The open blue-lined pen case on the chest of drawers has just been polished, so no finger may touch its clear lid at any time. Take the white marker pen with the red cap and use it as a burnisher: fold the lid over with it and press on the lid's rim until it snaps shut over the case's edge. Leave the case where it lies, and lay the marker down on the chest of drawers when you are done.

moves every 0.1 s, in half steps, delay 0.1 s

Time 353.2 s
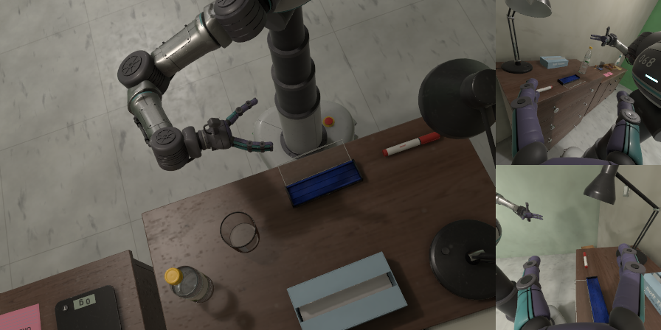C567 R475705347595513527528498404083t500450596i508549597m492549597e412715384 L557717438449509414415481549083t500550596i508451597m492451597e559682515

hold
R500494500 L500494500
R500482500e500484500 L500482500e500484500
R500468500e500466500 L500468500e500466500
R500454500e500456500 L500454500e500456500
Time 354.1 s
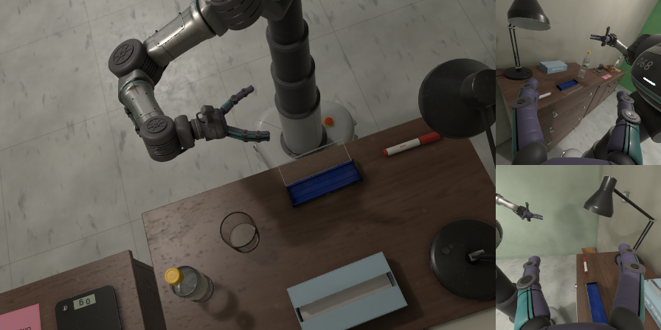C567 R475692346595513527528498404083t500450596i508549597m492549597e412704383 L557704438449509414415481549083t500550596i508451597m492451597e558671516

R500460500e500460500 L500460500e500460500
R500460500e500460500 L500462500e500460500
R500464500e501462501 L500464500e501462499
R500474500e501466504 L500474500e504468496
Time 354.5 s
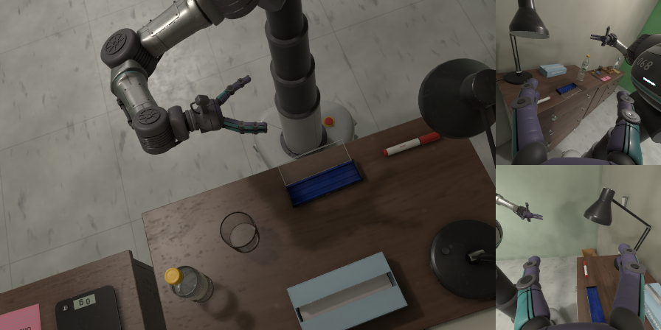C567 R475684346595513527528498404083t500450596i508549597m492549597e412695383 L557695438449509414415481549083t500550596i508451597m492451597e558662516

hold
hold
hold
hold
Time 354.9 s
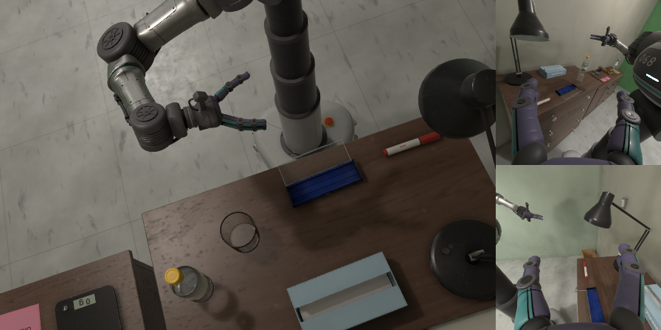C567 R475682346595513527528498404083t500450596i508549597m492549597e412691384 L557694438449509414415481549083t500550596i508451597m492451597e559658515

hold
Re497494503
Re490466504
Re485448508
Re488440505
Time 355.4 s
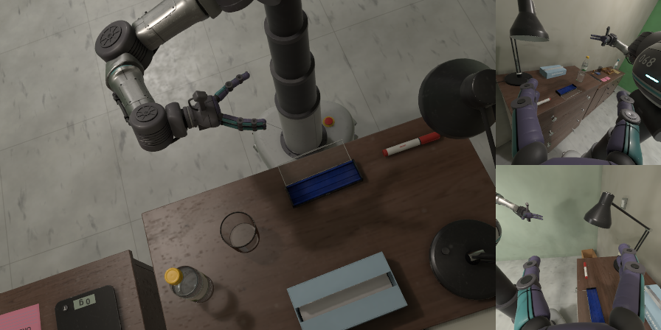C567 R475682346595513527528498404083t500450596i508549597m492549597e411688384 L557693438449509414415481549083t500550596i508451597m492451597e559658515

Re493436501
Re496434501 Le500500500
Re501436499
Re506436498
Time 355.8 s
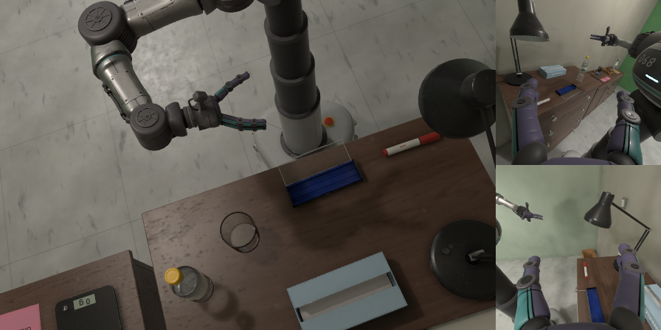C567 R475682346595513527528498404083t500450596i508549597m492549597e409675385 L557693438449509414415481549083t500550596i508451597m492451597e559658515

Re510436496
Re515440492
Re517442493
Re523442490
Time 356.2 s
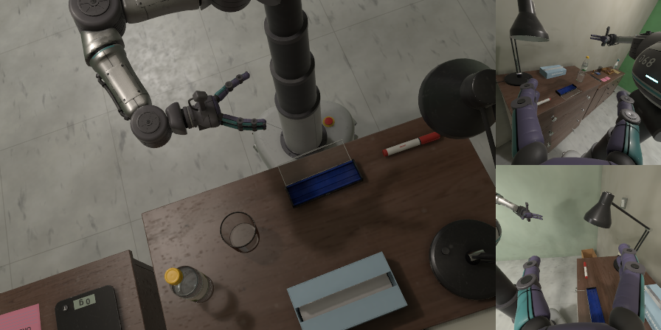C567 R475682346595513527528498404083t500450596i508549597m492549597e411662383 L557693438449509414415481549083t500550596i508451597m492451597e559658515

Re528444486
Re532446485
Re535448482
R510510505497500505500t500504500i500496500m500496500
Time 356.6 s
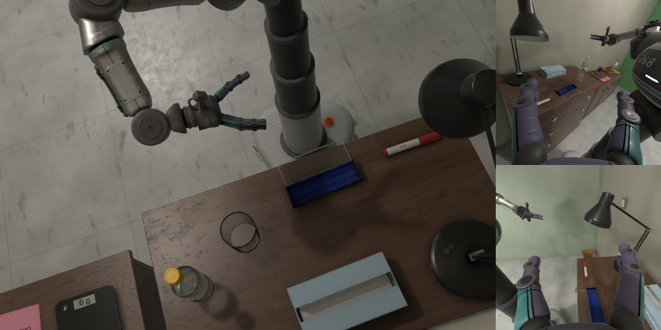C567 R475682346595513527528498404083t500450596i508549597m492549597e417650381 L557693438449509414415481549083t500550596i508451597m492451597e559658515

R525524507494502511500t500508500i500493500m500493500
R545542511491502514500t500510500i500490500m500490500
R563560514489502518500t500510500i500490500m500490500
R571570514489502518500t500509500i500489500m500489500
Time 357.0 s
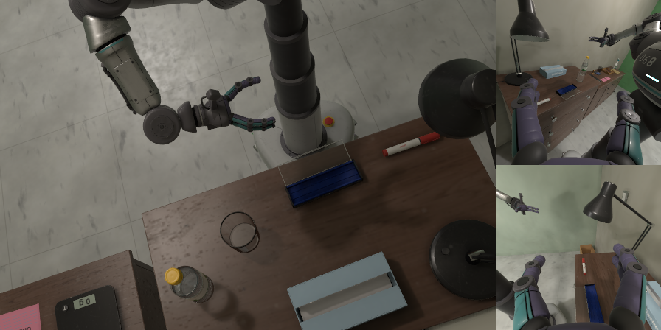C567 R480687348595520526527496404073t500458596i508542597m492542597e420646378 L557693438449509414415481549083t500550596i508451597m492451597e559658515

R573574516489502518500t500507500i500489500m500489500
R573576516491502516500t500505500i500489500m500489500e523536448
R574578517491502514500t500505500i500489500m500489500e530544441
R573578516491502514500t500506500i500496500m500496500e535556440
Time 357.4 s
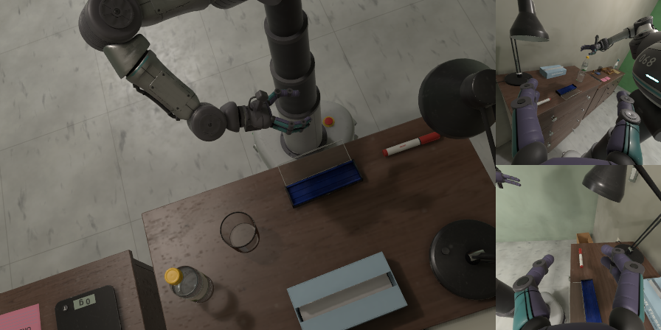C567 R495703351591533523527492404051t500467597i508529597m492529597e424652368 L557693438449509414415481549083t500550596i508451597m492451597e559658515

R574578514491502514500t500508500i500495500m500495500
R571580514492502512500t500508499
R571580514492502512500t500502499i500494499m500494499
R571580514492502512500i500499500m500499500
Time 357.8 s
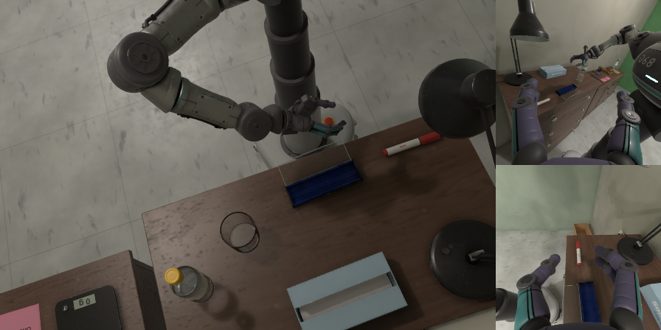C567 R511720354588543520527489404036t500475596i508522597m492522597e432666356 L557693438449509414415481549083t500550596i508451597m492451597e559658515

R571578514491502514500t500503500i500499500m500499500
R570580515491502514500t500513498i500491498m500491498
R568582517491502514500t500500501i500500499m500500499
R567584515492502512500t500499500i500502500m500502500e567586500
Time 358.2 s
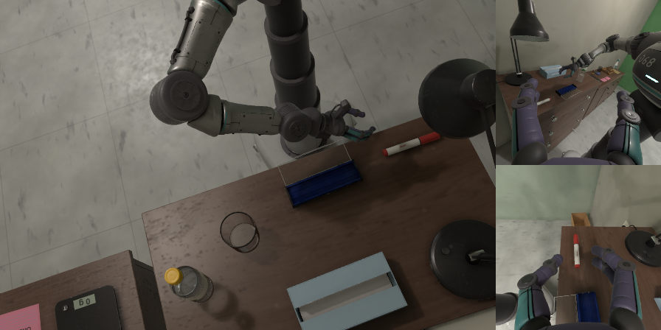C567 R526737357584553516527485405027t500479596i508518597m492518597e445682349 L557693438449509414415481549083t500550596i508451597m492451597e559658515

R566582514491502514500t500497501e570580507
R563582514491502516500e573570513
R560580513491502516500
R546564510491502514500
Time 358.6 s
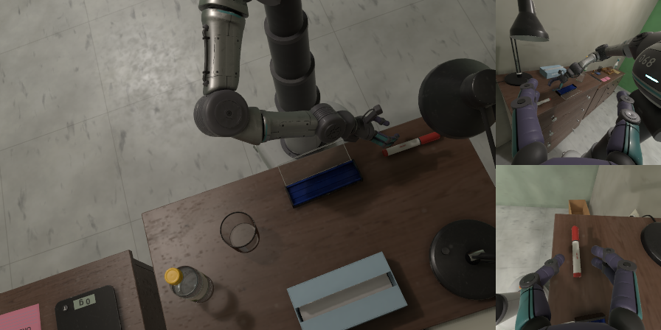C567 R540755361578562511528482406029t500479596i508520597m492520597e460699350 L557693438449509414415481549083t500550596i508451597m492451597e559658515

R529544506494502511500
R514526504495500507500
R507514502
R503506500499500501500
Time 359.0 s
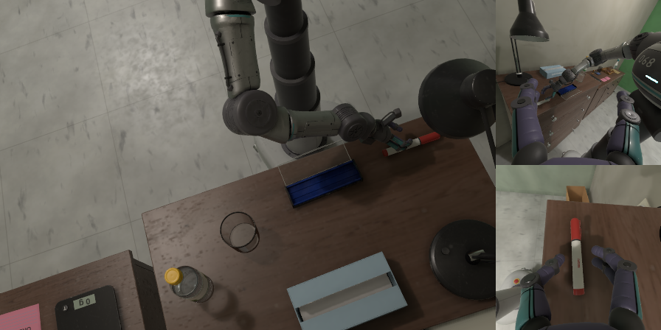C567 R547766362572569507529479406029t500479596i508520597m492520597e470706353 L557693438449509414415481549083t500550596i508451597m492451597e559658515

hold
hold
R511516501
R523532501
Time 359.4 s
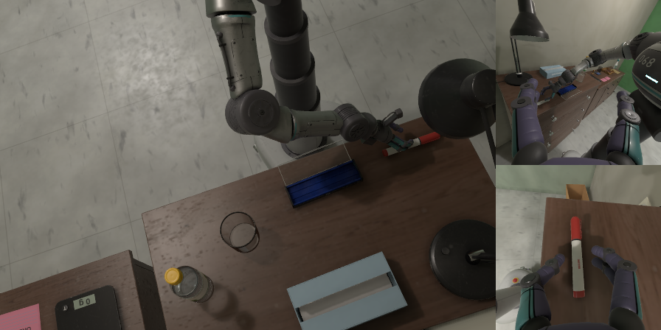C567 R548767362572569507529479407029t500479596i508520597m492520597e471707353 L557693438449509414415481549083t500550596i508451597m492451597e559658515

R525542501
R521542503
R514534501
R506524500
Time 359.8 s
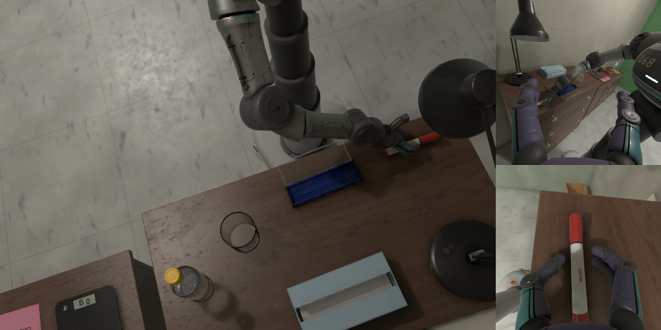C567 R552775363572569507529479407029t500479596i508520597m492520597e478710357 L557693438449509414415481549083t500550596i508451597m492451597e559658515

R500514500
R500508500
R499508499t500499500
R500508497
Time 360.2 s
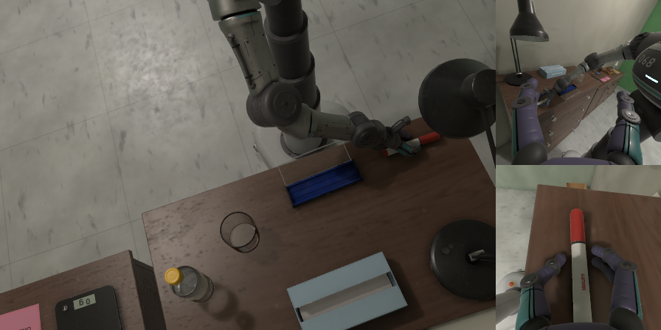C567 R553778363572569507529479406028t500480596i508520597m492520597e480712359 L557693438449509414415481549083t500550596i508451597m492451597e559658515

Rt500498500
hold
Rt500497501
Rt500497502
Rt500499501i500498500m500498500
R499504499t500503501i500495500m500495500
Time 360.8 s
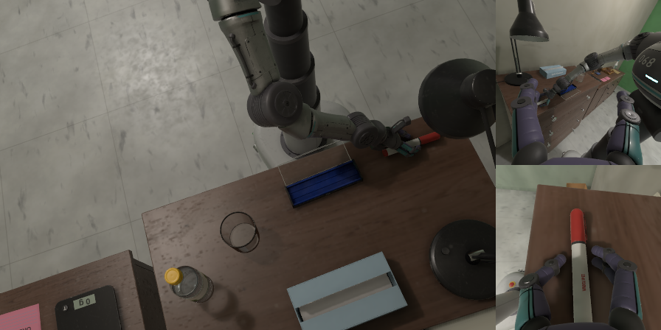C567 R553778363572569507529480406028t500480595i508520597m492520597e481711359 L557693438449509414415481549083t500550596i508451597m492451597e559658515

R500502497t500506501i500492500m500492500
R499500496t500509501i500490500m500490500
Rt500504499i500497499m500497499
Rt500516493i500487495m500487495
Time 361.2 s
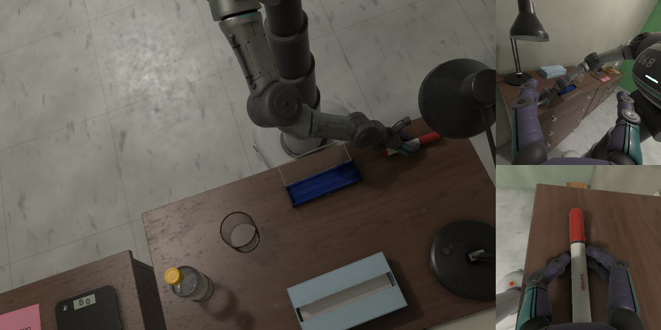C567 R553778363572569507529479406014t500486596i508512597m492512597e481711359 L557693438449509414415481549083t500550596i508451597m492451597e559658515

Rt500524485i500480490m500480490
Rt500521488i500483492m500482492
Rt500522486i500482491m500480490
R500494500
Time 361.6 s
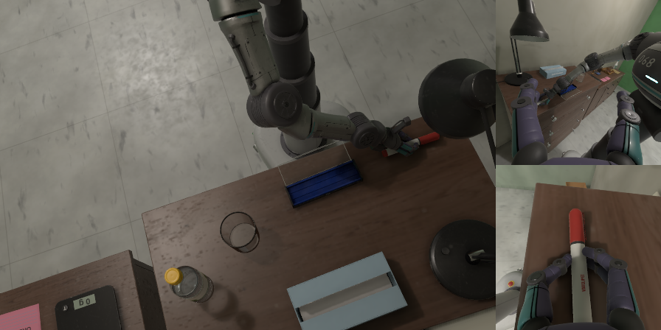C567 R553778362572569507529479407010t500489595i508509596m492510596e480712359 L557693438449509414415481549083t500550596i508451597m492451597e559658515

R499488501t500522487
R497484503494494502500
R496484501487488503500
R493480501480480504500
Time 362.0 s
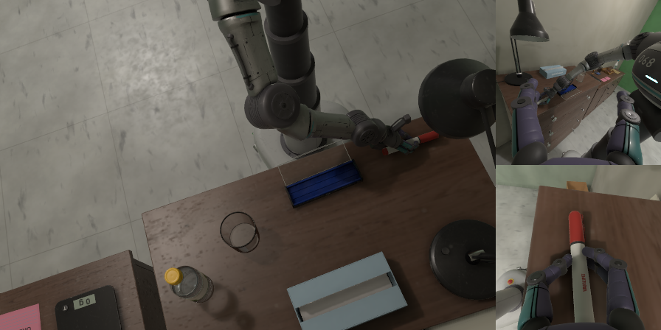C567 R553776363571570507532477408009t500489594i508509596m492510596e479710358 L557693438449509414415481549083t500550596i508451597m492451597e559658515

R486476502476476506500
R483474502473474505500
R481476503471474507500e487480485
R480478504471472507500e485480486
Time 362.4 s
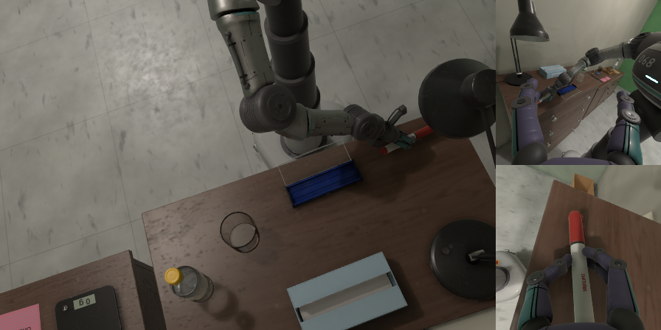C567 R550771363567574506548462421009t500489594i508509596m492510596e478706354 L557693438449509414415481549083t500550596i508451597m492451597e559658515

R478478506474472507500
R476478506474472507500
R473480505471472507500
R473482505471474507500
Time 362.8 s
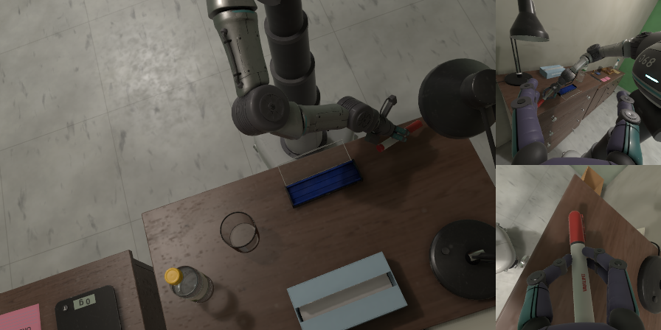C567 R545766364562578504564451441009t500489594i508509596m492510596e475701351 L557693438449509414415481549083t500550596i508451597m492451597e559658515

R473482505473474505500
R471484507473472505500
R468486507471472507500
R467486505471474507500
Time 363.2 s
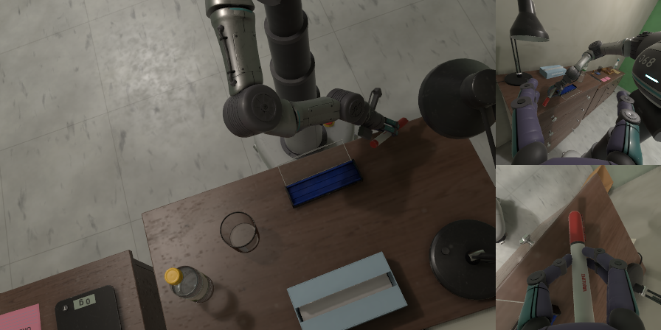C567 R539763365559581499576444467009t500489594i508509596m492510596e472696349 L557693438449509414415481549083t500550596i508451597m492451597e559658515

R467486508474474507500
R467486508474472507500
R466488506471472507500t500521488i500481490m500480489
R464490508471472507500e477496499
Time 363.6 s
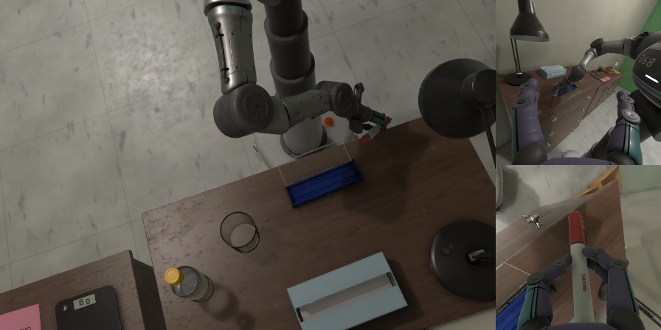C567 R532760366555583494583444494009t500489594i508509596m492510596e469693347 L557693438449509414415481549083t500550596i508451597m492451597e559658515

R464490508473474505500
R464492508473474505500
R464492508471472507500
R466492506471472507500
